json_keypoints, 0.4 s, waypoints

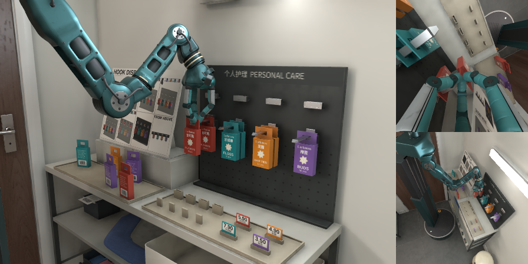R 484 129 255, -5 1 -100, -90 43 5, 0, tips 0 -8 152, 10 6 152, -6 3 152. Base. Camera 265 -838 427, 22 95 -21, 97 -23 0
{"arm": {"points": [489.8, 127.6, 374.5, 492.8, 124.3, 254.2, 474.6, 133.1, 255.2], "thumb": [0.0, -7.6, 151.7], "index": [9.5, 5.5, 152.1], "middle": [-5.8, 3.3, 151.6]}, "base": [0.0, 0.0, 0.000]}

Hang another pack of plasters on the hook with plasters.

{"arm": {"points": [520.4, 149.0, 373.6, 524.9, 147.2, 253.3, 506.9, 155.8, 254.1], "thumb": [0.0, 0.0, 148.2], "index": [-1.5, -0.5, 145.5], "middle": [3.4, -2.2, 146.1]}, "base": [0.4, 0.0, 0.000]}
